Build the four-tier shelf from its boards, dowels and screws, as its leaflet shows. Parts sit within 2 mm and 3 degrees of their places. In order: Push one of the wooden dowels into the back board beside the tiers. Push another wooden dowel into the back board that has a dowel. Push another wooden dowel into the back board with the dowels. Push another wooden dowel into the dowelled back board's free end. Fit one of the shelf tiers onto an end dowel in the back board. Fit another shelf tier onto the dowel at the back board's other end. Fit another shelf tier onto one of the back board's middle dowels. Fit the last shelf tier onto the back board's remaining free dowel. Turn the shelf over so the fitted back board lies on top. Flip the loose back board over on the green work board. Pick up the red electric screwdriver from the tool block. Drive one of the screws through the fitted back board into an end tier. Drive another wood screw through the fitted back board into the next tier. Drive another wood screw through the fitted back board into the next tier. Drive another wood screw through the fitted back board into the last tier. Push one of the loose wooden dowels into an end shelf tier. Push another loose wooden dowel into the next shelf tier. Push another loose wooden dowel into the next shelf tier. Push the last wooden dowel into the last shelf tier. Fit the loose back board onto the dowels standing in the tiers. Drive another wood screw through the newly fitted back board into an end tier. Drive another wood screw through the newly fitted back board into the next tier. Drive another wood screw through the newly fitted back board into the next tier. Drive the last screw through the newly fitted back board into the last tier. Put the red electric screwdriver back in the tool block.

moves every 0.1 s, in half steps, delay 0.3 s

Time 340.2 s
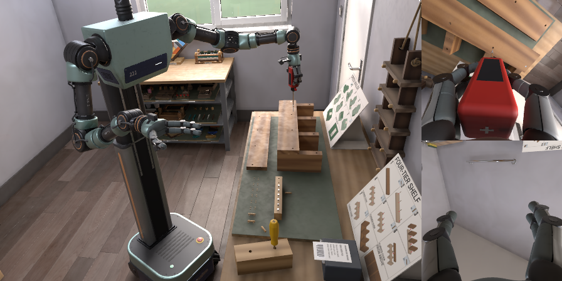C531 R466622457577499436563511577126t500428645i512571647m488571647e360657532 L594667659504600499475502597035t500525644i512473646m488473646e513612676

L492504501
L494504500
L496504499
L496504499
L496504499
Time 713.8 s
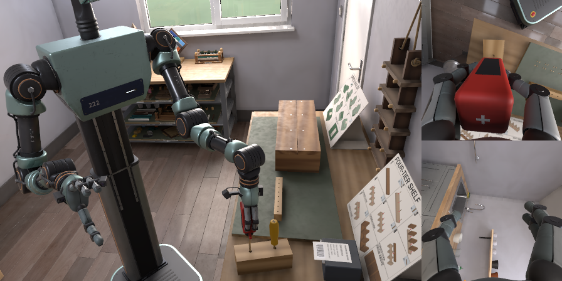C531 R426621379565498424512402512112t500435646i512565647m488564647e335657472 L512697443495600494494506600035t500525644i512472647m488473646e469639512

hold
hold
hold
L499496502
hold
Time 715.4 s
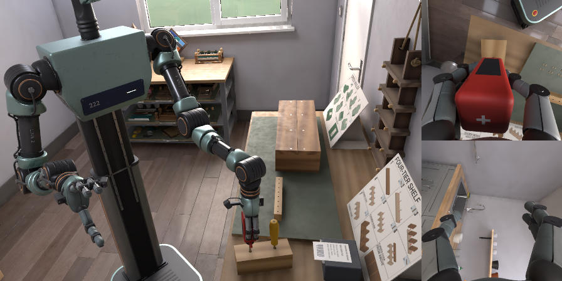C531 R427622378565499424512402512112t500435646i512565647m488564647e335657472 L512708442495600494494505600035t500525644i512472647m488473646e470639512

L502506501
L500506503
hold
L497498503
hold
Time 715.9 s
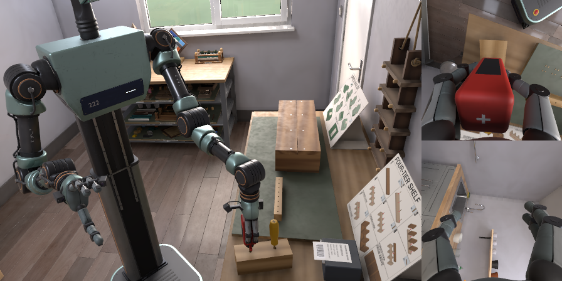C531 R426621379565499424512402512112t500435646i512565647m488564647e335657472 L512711442495600494494506600035t500525644i512472647m488473646e471638511

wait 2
Lt500469486i500528490m500527491
L499498502t500484495i500514497m500513497
Lt500501500i500500501m500500501
Lt500502500i500499500m500499500
Lt500502500i500498500m500498500
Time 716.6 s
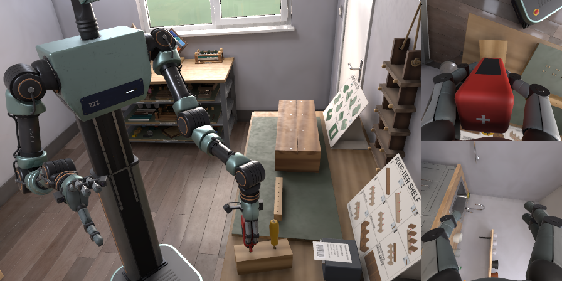C531 R426621379565498424512402512112t500435646i512565647m488564647e335657472 L512711442496600494494506600036t500525644i512472647m488472646e471638511

Lt500503500i500497499m500497499
Lt500509500i500491499m500491499
Lt500514501i500489500m500489500
Lt500511501i500492500
hold
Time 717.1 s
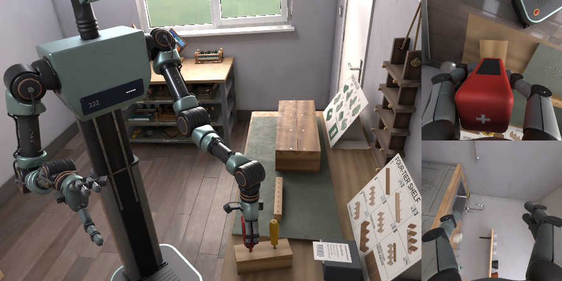C531 R426621379565498424512402512112t500435646i512565647m488564647e335657472 L512711442495600494494506600046t500531644i512467647m488468646e471638511

hold
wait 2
L500494503
L499488504
L499476504
L497464503
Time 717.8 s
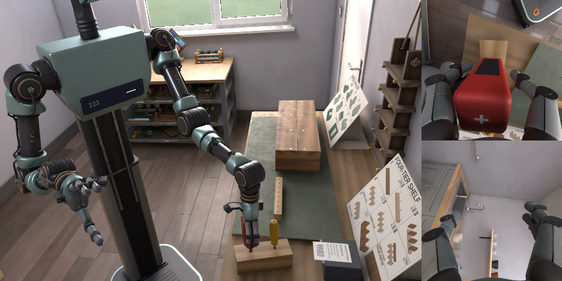C531 R426621379565498424512402512112t500435646i512565647m488564647e335657472 L512711442495600494494506600065t500541645i512459647m488459647e471638511

L499446502
L499434502
L499424502
L499424502
L499428502
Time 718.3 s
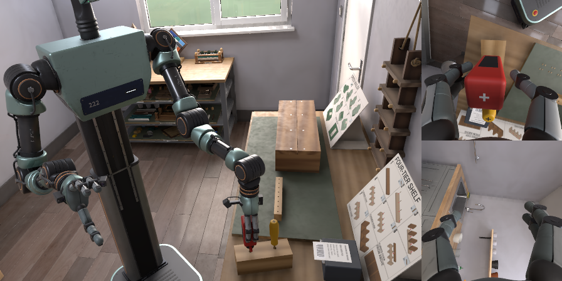C531 R426621379565498424512402512112t500435646i512565647m488564647e335657472 L512702443496600494494506600065t500541645i512459647m488459647e469639512

L499436502
L500452503
L500464503
L500478503
L500490503
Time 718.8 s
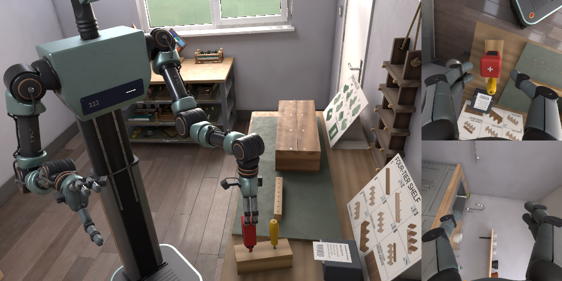C531 R426621379565498424512402512112t500435646i512565647m488564647e335657472 L512685442496600494494506600065t500541645i512459647m488459647e469638511

hold
hold
L497498503
hold
hold
hold
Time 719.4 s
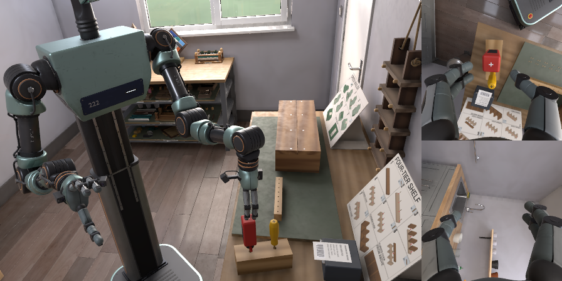C531 R426621379565498424512402512112t500435646i512565647m488564647e335657472 L512681443495600494494506600065t500541645i512459647m488459647e469638510

hold
hold
hold
hold
L500498503
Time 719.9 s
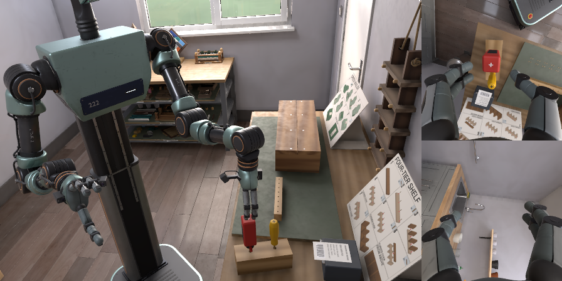C531 R426621379565498424512402512112t500435646i512565647m488564647e335657472 L512681443495600494494506600065t500541645i512459647m488459647e469638510

hold
hold
hold
hold
hold
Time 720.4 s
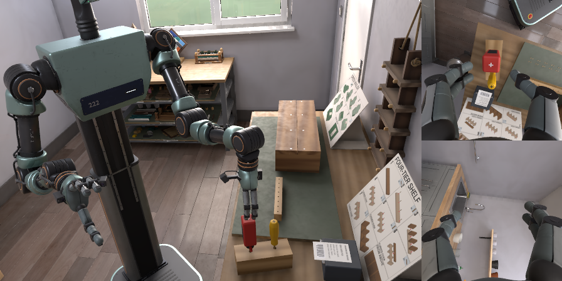C531 R426621379565498424512402512112t500435646i512565647m488564647e335657472 L512681443495600494494506600065t500541645i512459647m488459647e469638510

done
